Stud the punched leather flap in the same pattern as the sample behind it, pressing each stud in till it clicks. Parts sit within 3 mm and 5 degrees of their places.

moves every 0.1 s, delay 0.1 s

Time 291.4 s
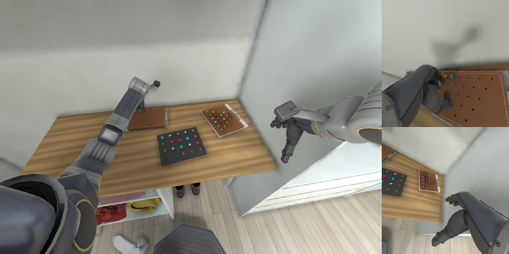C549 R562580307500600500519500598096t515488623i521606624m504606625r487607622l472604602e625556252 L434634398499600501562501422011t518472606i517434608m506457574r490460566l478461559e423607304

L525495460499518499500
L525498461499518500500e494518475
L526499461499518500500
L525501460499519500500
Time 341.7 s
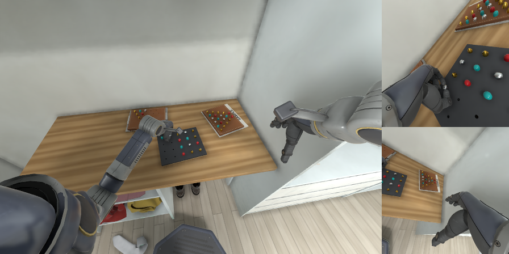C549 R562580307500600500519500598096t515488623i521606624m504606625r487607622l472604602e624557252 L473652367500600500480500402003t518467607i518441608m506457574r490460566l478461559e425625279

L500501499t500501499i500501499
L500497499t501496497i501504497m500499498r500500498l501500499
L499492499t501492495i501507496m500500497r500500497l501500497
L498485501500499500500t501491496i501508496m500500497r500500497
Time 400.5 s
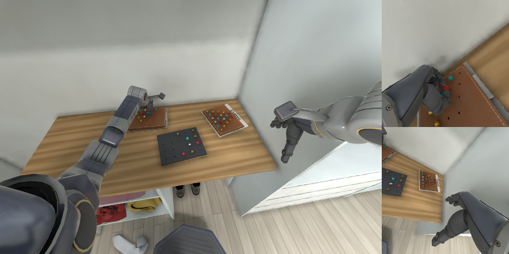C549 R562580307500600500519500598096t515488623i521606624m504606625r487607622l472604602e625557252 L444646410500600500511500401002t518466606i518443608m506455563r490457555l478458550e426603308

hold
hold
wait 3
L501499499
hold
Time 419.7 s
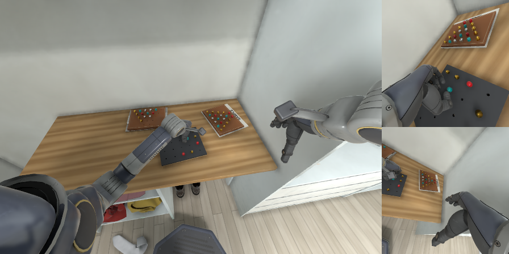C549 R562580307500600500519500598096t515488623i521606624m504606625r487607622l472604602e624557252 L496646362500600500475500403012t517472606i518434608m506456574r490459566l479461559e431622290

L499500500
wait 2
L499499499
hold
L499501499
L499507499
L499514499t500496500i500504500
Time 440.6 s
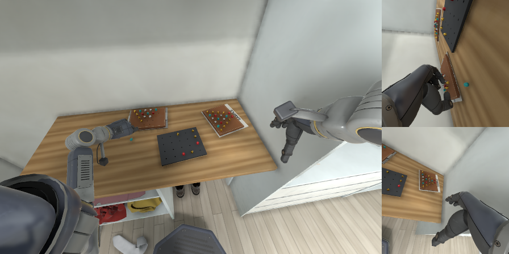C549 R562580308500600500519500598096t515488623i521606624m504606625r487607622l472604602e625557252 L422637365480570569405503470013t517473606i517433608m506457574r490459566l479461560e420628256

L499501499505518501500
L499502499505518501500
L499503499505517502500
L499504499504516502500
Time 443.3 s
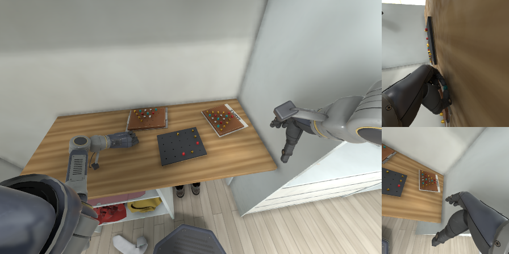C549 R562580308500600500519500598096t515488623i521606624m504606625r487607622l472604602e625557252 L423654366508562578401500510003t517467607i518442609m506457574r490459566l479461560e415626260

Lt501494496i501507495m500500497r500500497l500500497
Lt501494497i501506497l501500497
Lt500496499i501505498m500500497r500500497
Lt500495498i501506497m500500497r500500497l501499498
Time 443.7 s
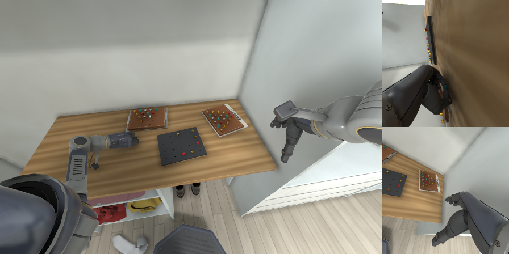C549 R562580308500600500519500598096t515488623i521606624m504606625r487607622l472604602e625557252 L423654366508562578401500510002t518466606i518442608m506456571r490459563l479461557e415626260

L500499499t500498499i501504498m500500497l500500498
L500492500m500500497r500500497l500500498
L500484500m500500497l500500498
L500474499m500500497r500500497l500499498
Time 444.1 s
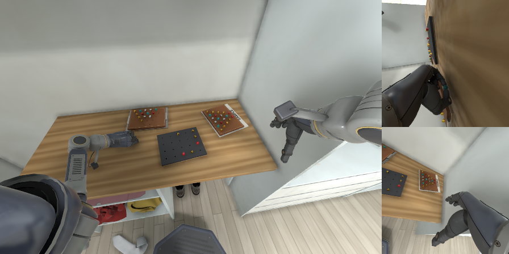C549 R562580308500600500519500598096t515488623i521606624m504606625r487607622l472604602e625557252 L423651366508562578401500510002t518466606i519442608m506456568r490459560l479460555e415625260

L501467498m500500497l500499498e489493502
L505469499496498500500
L510477500490496500500m500499499r499499499l500499499
L514486501486495500500
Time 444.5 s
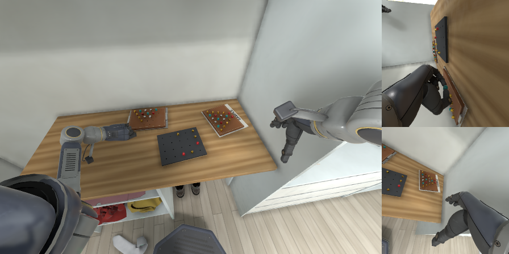C549 R562580308500600500519500598096t515488623i521606624m504606625r487607622l472604602e625557252 L425638366505568573400500507002t518466606i519442608m506456564r490459558l478459552e410622262

L515494501484494500500
L515498500484494500500r500498499
L515499500483494499500
L516499500483494499500
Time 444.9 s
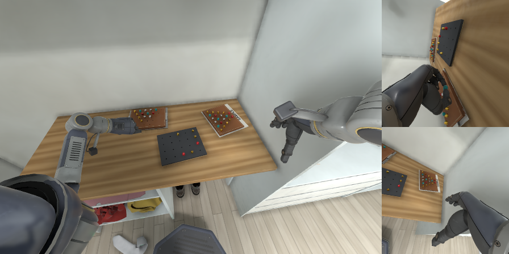C549 R562580308500600500519500598096t515488623i521606624m504606625r487607622l472604602e625557252 L431638365499584554400500498002t518466606i519442608m506455564r490457557l478458552e406618269

L516499500483493499500
L515500500483493498500
L515500501484493497500e495487522
L515499500484494497500
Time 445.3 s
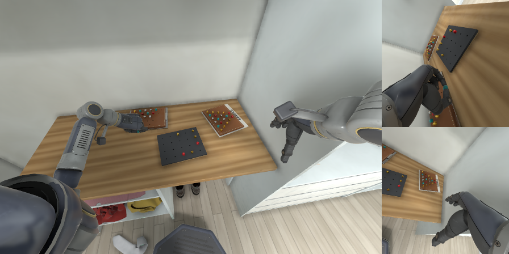C549 R562580307500600500519500598096t515488623i521606624m504606625r487607622l472604602e625557252 L438638365497595530401501487002t518466606i519442608m506455564r490457557l478458552e403612278

L515499500483494497500
L516500500483493497500
L516500500484493496500
L515499500484494495500
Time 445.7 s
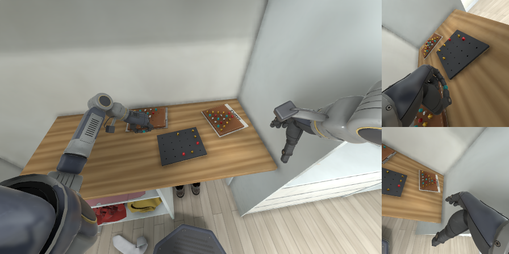C549 R562580307500600500519500598096t515488623i521606624m504606625r487607622l472604602e625557252 L444638364499600507402500479002t518466606i519442608m506455564r490457557l478458552e404608286

L515499500484494495500
L515500500484494495500
L515500500484493495500
L515500500484493494500
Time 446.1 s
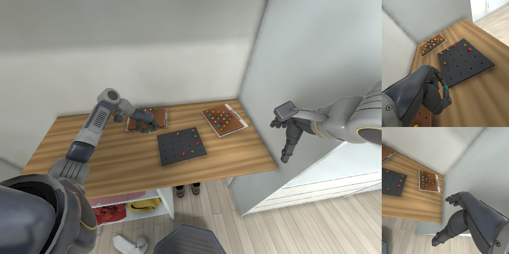C549 R562580307500600500519500598096t515488623i521606624m504606625r487607622l472604602e625557252 L452638363508597478405500468002t518466606i519442608m506455564r490457557l478458552e408605295

L515500500485494494500
L515500500485494493500
L514500500485493493500
L512502500486494493500
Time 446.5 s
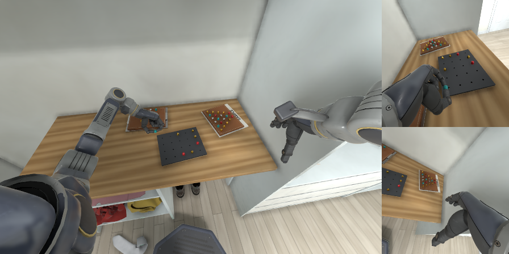C549 R562580307500600500519500598096t515488623i521606624m504606625r487607622l472604602e625557252 L459638363520588457409501458002t518466606i519442608m506455564r490457557l478458552e413603301

L510504499487495493500
L509510499491496496500e507498507
L507516499495497498500
L504516499
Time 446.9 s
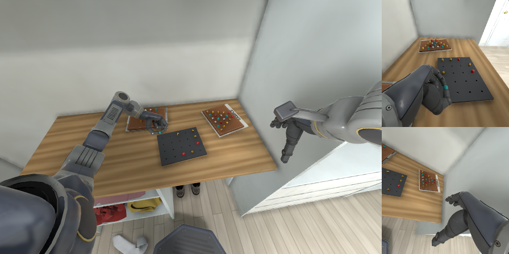C549 R562580307500600500519500598096t515488623i521606624m504606625r487607622l472604602e625557252 L463642362529579446412500453002t518466606i519442608m506455564r490457557l478458552e416602304

L502513498
L500507499
hold
hold
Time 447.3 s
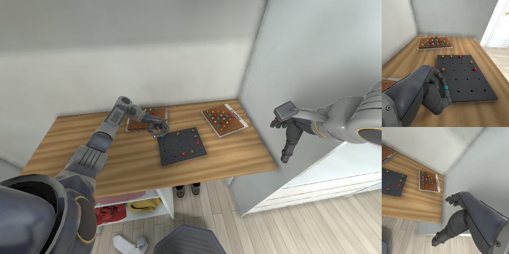C549 R562580307500600500519500598096t515488623i521606624m504606625r487607622l472604602e625557252 L464646362530579446412500452002t518466606i519442608m506455564r490457557l478458552e418604304

hold
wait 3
L500505499
L500510500
L500509500
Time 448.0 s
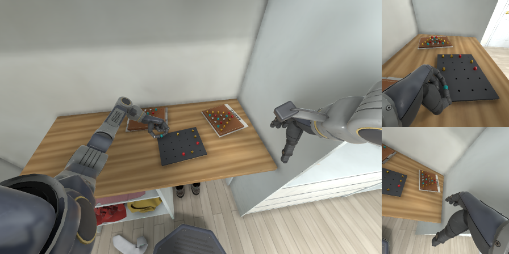C549 R562580307500600500519500598096t515488623i521606624m504606625r487607622l472604602e625557252 L464648362530579446412500452002t518466606i519442608m506455564r490457557l478458552e418604304

L500505499
L500504499
L500503499
hold
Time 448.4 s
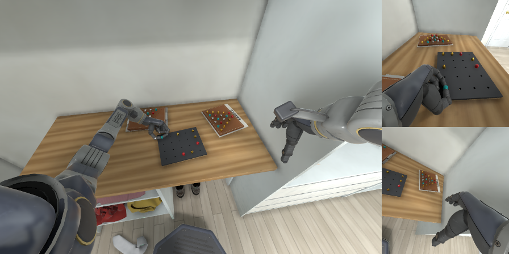C549 R562580307500600500519500598096t515488623i521606624m504606625r487607622l472604602e625557252 L464651363530579446412500452002t518466606i519442608m506455564r490457557l478458552e419604304

hold
Li500503499
Lt500499500i500501500
Lt500501500i500499500
Lt500503500i500498500
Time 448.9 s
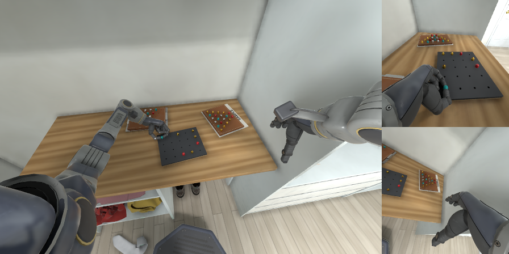C549 R562580307500600500519500598096t515488623i521606624m504606625r487607622l472604602e625557252 L464651363529579446412500452002t518466606i518442608m506455564r490457557l478458552e419604304

Lt500504500i500497499
Lt500504500i500496499
Lt500502500i500495500m500501504r500501502l500501502
Li499497500m500500506r500502506l500502505
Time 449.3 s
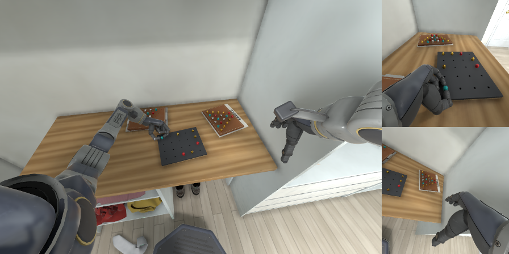C549 R562580307500600500519500598096t515488623i521606624m504606625r487607622l472604602e625557252 L464651363529579446412500452008t518470606i518439608m506455564r490457557l478458552e419604304

Lm500500506r500501504l500501504
Lm500500506l500500503
Lr500500502
L500495499m500500502l500500502
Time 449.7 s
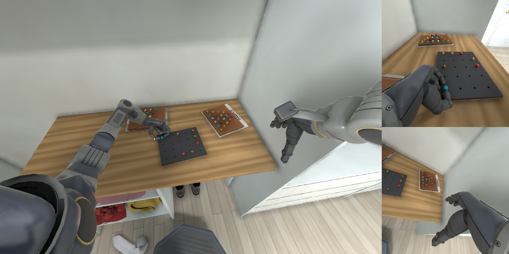C549 R562580307500600500519500598096t515488623i521606624m504606625r487607622l472604602e625557252 L464651363529579446412500452010t518471606i518435608m506456571r490458561l478460556e419604304

L500491499m500500501r500500502
L500486499m500500501r500500502l501500501
L500482498t500501500i500499500l501500501
L501482498
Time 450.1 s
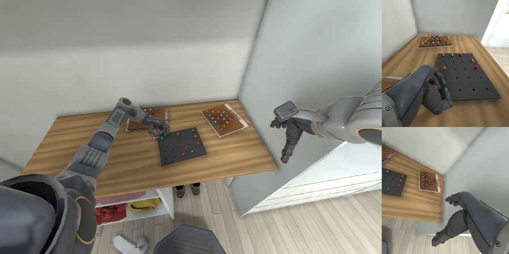C549 R562580307500600500519500598096t515488623i521606624m504606625r487607622l472604602e625557252 L464648363529579446412500452010t518471606i518435608m506456574r490459564l478460558e418604304

L502484498r500501501l500501501
L507488495503498502500
L514492491506496504500r500501501e492511484
L521496486509494506500e493516478
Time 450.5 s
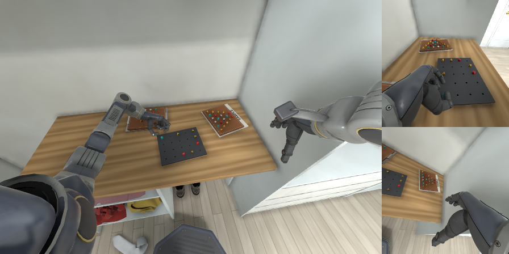C549 R562580307500600500519500598096t515488623i521606624m504606625r487607622l472604602e625557252 L466641362529580448413500451012t518472606i518434608m506456574r490459565l478461559e416605302

L526498483511493507500l501500500e497520474
L530499482512492508500e500521475
L531499482512491509500
L531498482512491509500
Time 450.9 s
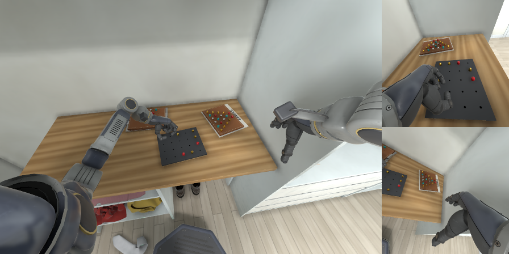C549 R562580307500600500519500598096t515488623i521606624m504606625r487607622l472604602e625557252 L478641355523592467420499440012t518472606i518434608m506456574r490460566l479461559e415615289

L531498481511492509500
L531498481511492510500
L530499482511492510500
L528500483510492510500
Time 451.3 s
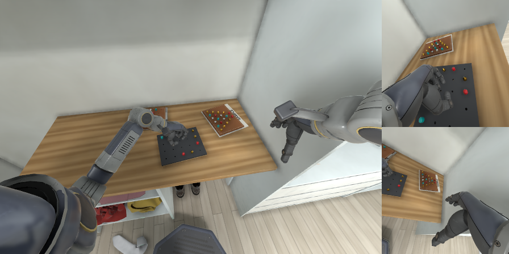C549 R562580307500600500519500598096t515488623i521606624m504606625r487607622l472604602e625557252 L491640348512598487428499430012t518472606i518434608m506456574r490460566l479461559e419620283

L525501485509493510500
L519505488506495507500e509502503
L512511492504496504500
L505513496
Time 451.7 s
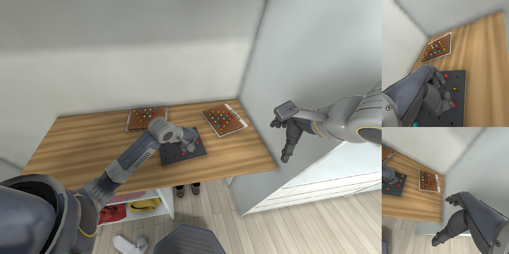C549 R562580308500600500519500598096t515488623i521606624m504606625r487607622l472604602e624557252 L500641343502600498435500424012t518472606i518434608m506456574r490460566l479461559e423622284

L501512499
L499507500
hold
hold
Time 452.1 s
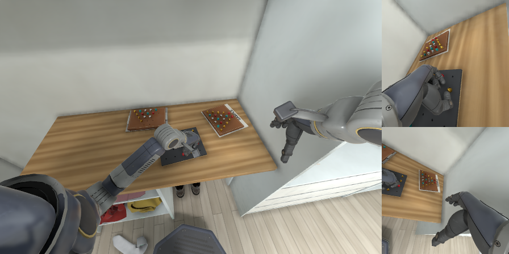C549 R562580307500600500519500598096t515488623i521606624m504606625r487607622l472604602e624557252 L502646342500600500436500423012t518472606i518434608m506456574r490460566l479461559e424624282

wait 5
L499500499
L498500499
hold
hold
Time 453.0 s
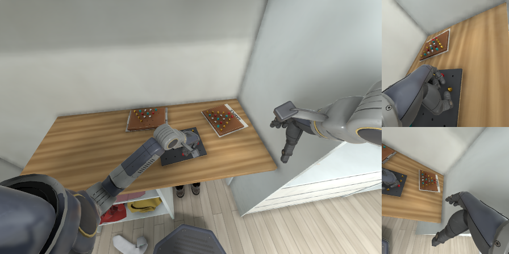C549 R562580307500600500519500598096t515488623i521606624m504606625r487607622l472604602e624557252 L501647342500600500436500423012t518472606i518434608m506456574r490460566l479461559e424624281

hold
L500508499
L500515499t500496500i501504500
L500513499t500495500i501505500
L499508500i500505500
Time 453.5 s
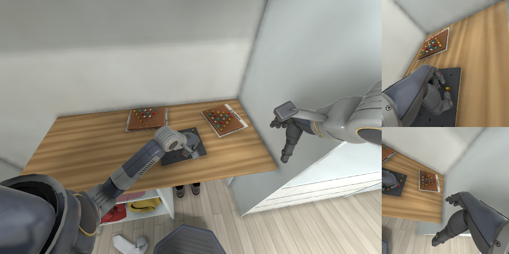C549 R562580307500600500519500598096t515488623i521606624m504606625r487607622l472604602e624557252 L501651342500600499436500423009t518470606i518436608m506456574r490460566l479461559e425625278

Li500505500
L499501499t500499500i500505500
Lt500498500
Lt500500499i500501499
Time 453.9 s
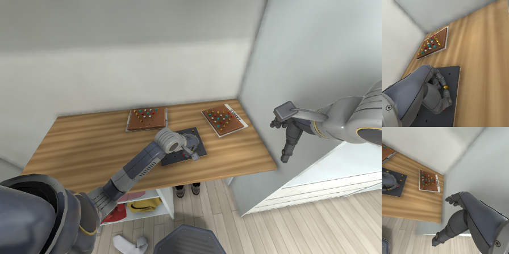C549 R562580308500600500519500598096t515488623i521606624m504606625r487607622l472604602e624557252 L501652342500600500436500423003t518467606i518441608m506456574r490460566l479461559e425626278

L499497498t500496497i501504497m500500498r500500498l500500498
L499492499t501492495i502508495m500500497r500500497
L498485502500499500500t501493497i501507497m500500497r500500497l501500497
L496480506500497500500t500497499i500504499m500500497r500500497
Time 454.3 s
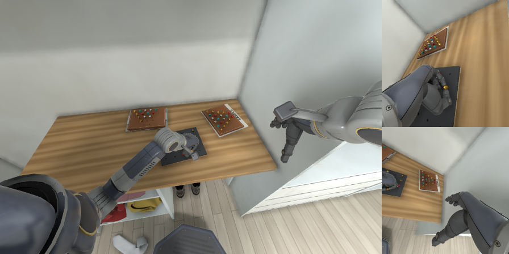C549 R562580308500600500519500598096t515488623i521606624m504606625r487607622l472604602e624557252 L501650342500600500436500423002t518466605i519442607m506456572r490460564l479461558e425625279

L490478514500492500500t500499500i500503499m500500497r500500497l501499498e496489519
L485478522500488500500m500500497r500500497l500500498e496488521
L481480529500485500500m500500497r500500497l500500498e498488521
L478483533500483500500t500496498i501505498m500500497l500500498e499488520
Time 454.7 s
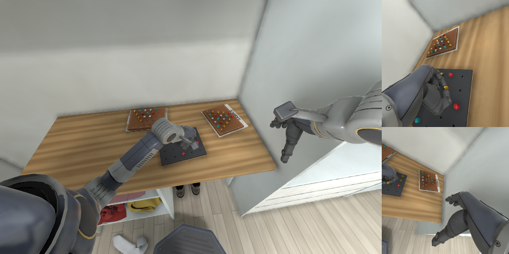C549 R562580308500600500519500598096t515488623i521606624m504606625r487607622l472604602e624557252 L497640350500600500448500415002t518466606i518442607m506456568r490460560l479460555e424620288

L477486535500482500500m500500497r500499497l500499498e500488519
L477489535501482500500e501488518
L476492535501482501500i501505498m500499498l500499498
L476494535500482501500
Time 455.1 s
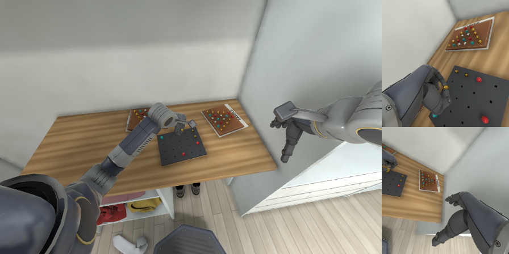C549 R562580307500600500519500598096t515488623i521606624m504606625r487607622l472604602e624557252 L487635366500600500473500404001t518466606i519443608m506456565r490459557l479460552e424614296

L477495535500482500500m500499498r499499499l500499499
L477496535501482500500i501506497
L477498535501482500500t501495498r500498499
L477499534501482500500
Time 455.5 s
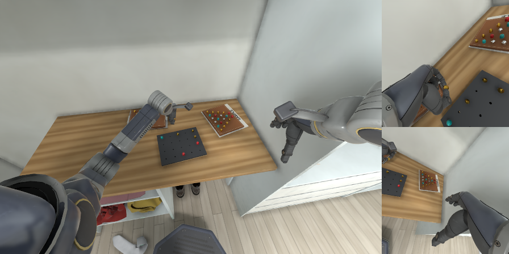C549 R562580307500600500519500598096t515488623i521606624m504606625r487607622l472604602e624557252 L478633381500600499498499400002t518466606i519443608m506455563r490459556l478459551e426610302

L477500534501482500500t501494498i501507497e507483518
L477502535501482501500t500493497i501508496e509481519
L476504535501482501500t501492496i502509495e513482519
L477507534501482500500t501491496e516481519
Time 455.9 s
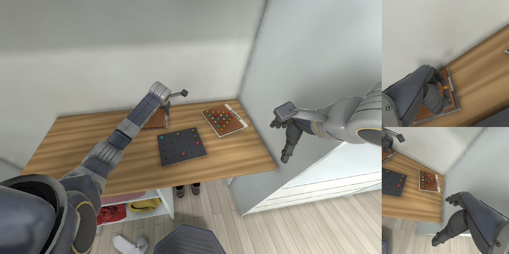C549 R562580307500600500519500598096t515488623i521606624m504606625r487607622l472604602e625557252 L467634399500600499529500404002t518466606i518443608m506455562r490457556l478458551e431601312

L478510534501482500500t501490495i502510494e519479519
L480513531501483500500
L483516525501487500500t501489495i501511494
L487518518501490500500
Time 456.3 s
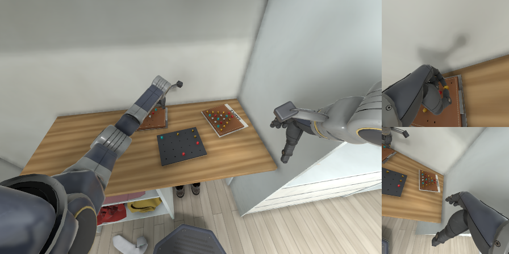C549 R562580307500600500519500598096t515488623i521606624m504606625r487607622l472604602e624557252 L458639414500600500553499415002t518466606i518443608m506455562r490457556l478458551e440592319

L492516510500494501500
L497512503
L499507500501500500500t501491496i502510495
Lt501494497i501507496
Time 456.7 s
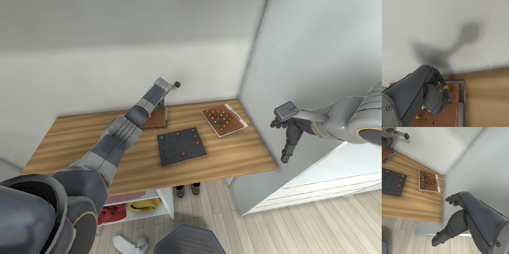C549 R562580307500600500519500598096t515488623i521606624m504606625r487607622l472604602e624557251 L455646418500600499559500419002t518466606i518443608m506455562r490457556l478458551e445589321

Lt501495498i501506497
hold
hold
hold
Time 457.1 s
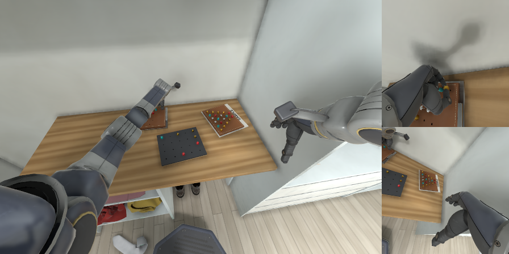C549 R562580307500600500519500598096t515488623i521606624m504606625r487607622l472604602e624557252 L455646418500600500559500419002t518466606i518443608m506455562r490457556l478458551e445589321

hold
L500499498
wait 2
L499503497
L498507497
L498508497
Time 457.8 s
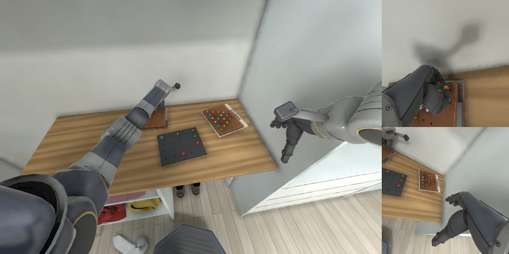C549 R562580307500600500519500598096t515488623i521606624m504606625r487607622l472604602e624557252 L455647418500600500559500419002t518466606i518443608m506455562r490457556l478458551e445590321

L500506498
L500504499
L500503499
hold
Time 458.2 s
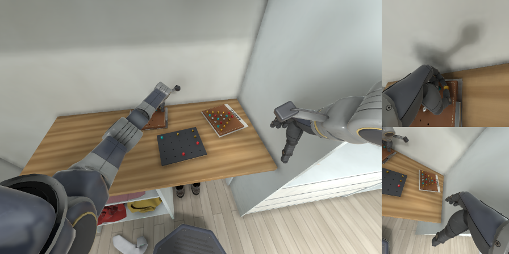C549 R562580307500600500519500598096t515488623i521606624m504606625r487607622l472604602e624557252 L455650418500600500559500419002t518466606i518443608m506455562r490457556l478458551e446590321

L499500498
L499499498
hold
hold
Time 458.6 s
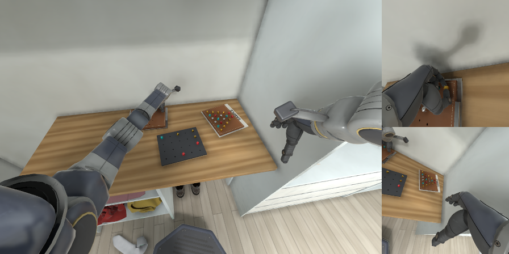C549 R562580307500600500519500598096t515488623i521606624m504606625r487607622l472604602e624557251 L455651418500600500559500419002t518466606i518443608m506455562r490457556l478458551e446591320

hold
Lt500497499i500503498
Lt501500500i500501500
Lt500502500i500499500
Lt500503500i500497500
hold
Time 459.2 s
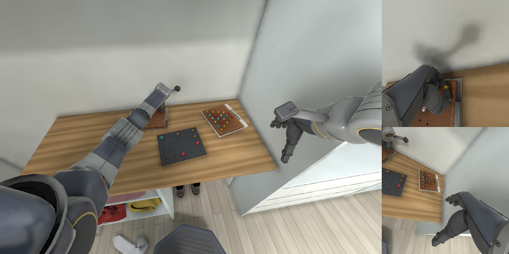C549 R562580307500600500519500598096t515488623i521606624m504606625r487607622l472604602e624557252 L455651418500600500559500419004t519467607i518442609m506455562r490457556l478458551e446591320

hold
L500497498t500499500i500498500m500501505r500502503l500500502
L500492498t499498500m500501506r500502506l500501503
L500490498t499495500i500506500m500501511r500502510l501503508
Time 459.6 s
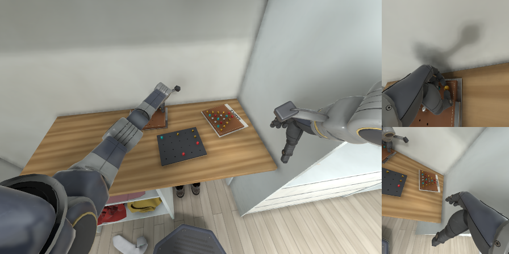C549 R562580307500600500519500598096t515488623i521606624m504606625r487607622l472604602e624557251 L455650418500600500559500419006t518469607i518439608m506456565r490459558l478458552e446591320

L501490499t499495500i500506500l501502507
L501493498i501506499
L501497498t500498500i501506499
hold
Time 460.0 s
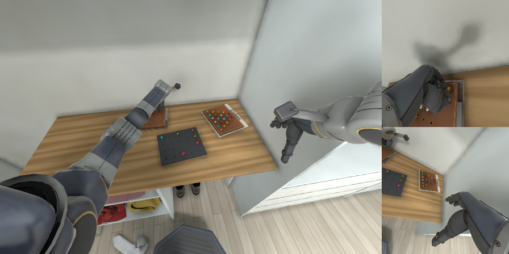C549 R562580307500600500519500598096t515488623i521606624m504606625r487607622l472604602e624557252 L455647418500600500559500419000t517464607i519445608m507456574r490460566l479461560e445590321

L500500499t500498500
L500501499t500497500
L499502498t500496500
L499505498t500495500
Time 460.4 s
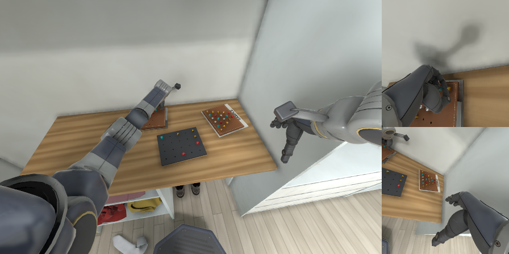C549 R562580307500600500519500598096t515488623i521606624m504606625r487607622l472604602e624557252 L455647418500600500559500419000t517462607i519449608m507456574r490460566l479461560e445590321

L499509497t501496497i501504498m500500499r500500499l500500499
L498514495m500500497r500500497l500500498
L498520495
L498524494
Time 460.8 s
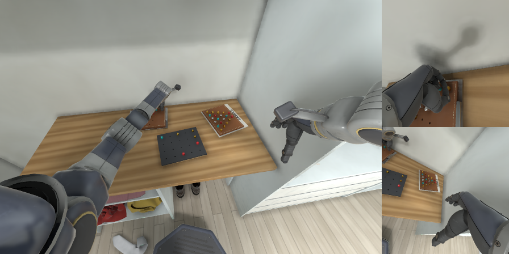C549 R562580307500600500519500598096t515488623i521606624m504606625r487607622l472604602e624557252 L455648418500600501559501419000t517461606i520449606m507456573r490460565l479461559e445591321

L497529493
L497531492
hold
hold
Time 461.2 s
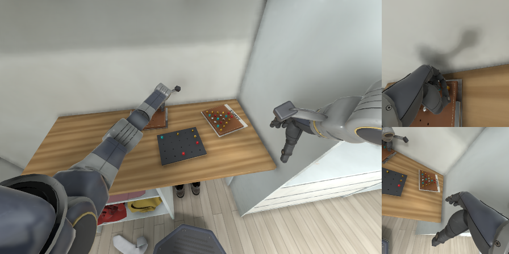C548 R562580308499600501519499598096t515488623i521606624m504606625r487607622l472604602e624557254 L455649420500600504558503419000t518462603i520449603m507456572r490460564l479461558e445592322

L497518495
L498506496t500498502i499500504
L499498498t500505502i498492504m500500502r500500502l500500501
L500492498t500509501i497486503m500500503l500500502
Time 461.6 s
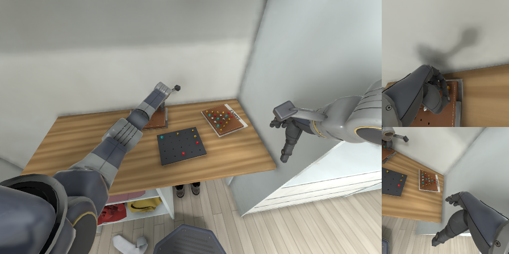C549 R562580308499600500519500598096t515488623i521606624m504606625r487607622l472604602e624557252 L455648418500600501559501419000t517462605i520449605m507456572r490460564l479461558e445591321

L502483495t500509501i497485503
L503476492500503500500
L507475485500507500500i500497500e480506494
L512476477500511500500
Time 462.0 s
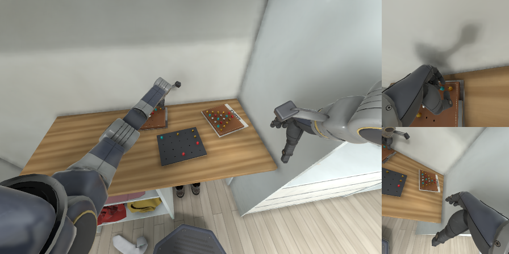C549 R562580307500600500519500598096t515488623i521606624m504606625r487607622l472604602e624556251 L456642416500600500557500418010t517471606i517434608m507456574r490460566l479461560e443591320

L516481471500515500500
L518485467500518500500
L520490464499519500500
L520494464499519500500
